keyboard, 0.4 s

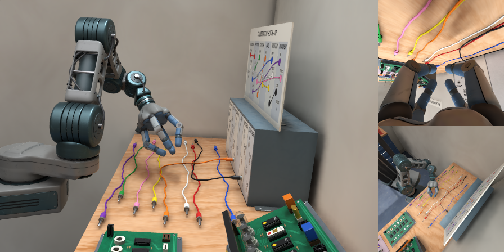R -40 327 1075, 51 65 -56, 83 -54 13, 34, tips 0 -26 158, 27 0 157, 0 27 157, -27 0 157. Base. Camera 447, 1 23 97, 100 -6 0

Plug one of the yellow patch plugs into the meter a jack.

> a15 f9 s54 e21 x1
